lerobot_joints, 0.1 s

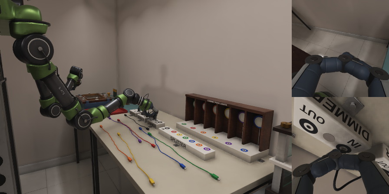R joints -19 22 85 131 60 84, 741 -79 40, 59 10 -80, -58 74 -34, 0, tips 0 -8 144, 12 -22 97, -12 11 142. L joints 34 6 135 148 102 -57, 287 567 175, -54 62 -57, 84 37 -39, 0, tips 0 11 145, 12 21 98, -12 -25 146. Torso joints 552. Base. Camera 82 -1140 419, 48 86 -19, 87 -49 0
{"right_j1.pos": -19.4, "right_j2.pos": 22.3, "right_j3.pos": 85.3, "right_j4.pos": 131.3, "right_j5.pos": 60.0, "right_j6.pos": 83.8, "right_grip.pos": 0, "right_thumb_x.pos": 0.0, "right_thumb_y.pos": -8.4, "right_thumb_z.pos": 144.4, "right_index_x.pos": 11.5, "right_index_y.pos": -21.7, "right_index_z.pos": 97.2, "right_middle_x.pos": -11.5, "right_middle_y.pos": 11.3, "right_middle_z.pos": 142.2, "left_j1.pos": 34.3, "left_j2.pos": 5.8, "left_j3.pos": 135.1, "left_j4.pos": 148.4, "left_j5.pos": 102.4, "left_j6.pos": -57.2, "left_grip.pos": 0, "left_thumb_x.pos": 0.0, "left_thumb_y.pos": 10.5, "left_thumb_z.pos": 145.0, "left_index_x.pos": 11.5, "left_index_y.pos": 21.4, "left_index_z.pos": 97.5, "left_middle_x.pos": -11.5, "left_middle_y.pos": -24.6, "left_middle_z.pos": 146.5, "t1.pos": 551.8, "forward.pos": 0.0, "left.pos": 0.0, "turn_left.pos": 0.0}

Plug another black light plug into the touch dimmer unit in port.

{"right_j1.pos": -16.4, "right_j2.pos": 20.8, "right_j3.pos": 86.5, "right_j4.pos": 140.3, "right_j5.pos": 52.1, "right_j6.pos": 73.7, "right_grip.pos": 0, "right_thumb_x.pos": 0.0, "right_thumb_y.pos": 6.7, "right_thumb_z.pos": 136.1, "right_index_x.pos": 11.5, "right_index_y.pos": -22.0, "right_index_z.pos": 97.3, "right_middle_x.pos": -11.5, "right_middle_y.pos": -9.6, "right_middle_z.pos": 131.1, "left_j1.pos": 34.2, "left_j2.pos": 5.8, "left_j3.pos": 135.1, "left_j4.pos": 148.3, "left_j5.pos": 102.5, "left_j6.pos": -57.2, "left_grip.pos": 0, "left_thumb_x.pos": 0.0, "left_thumb_y.pos": 10.5, "left_thumb_z.pos": 145.6, "left_index_x.pos": 11.5, "left_index_y.pos": 21.7, "left_index_z.pos": 97.8, "left_middle_x.pos": -11.5, "left_middle_y.pos": -24.5, "left_middle_z.pos": 146.5, "t1.pos": 551.6, "forward.pos": 0.0, "left.pos": 0.0, "turn_left.pos": 0.0}
